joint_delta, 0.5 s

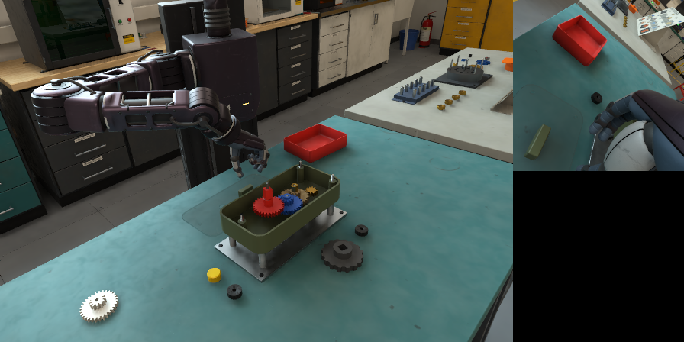R joints 97 51 -98 128 110 -53 -32, 343 -47 99, 0 0 -100, -19 98 0, 34, tips 13 17 105, 20 62 105, 5 64 105, -8 34 55, -18 32 50. Torso joints 603. Camera 1030 -274 518, -81 29 -51, 37 93 -6

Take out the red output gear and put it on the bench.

R597465462377353534894497t500502500i500499500m500497500r500500499l501500499
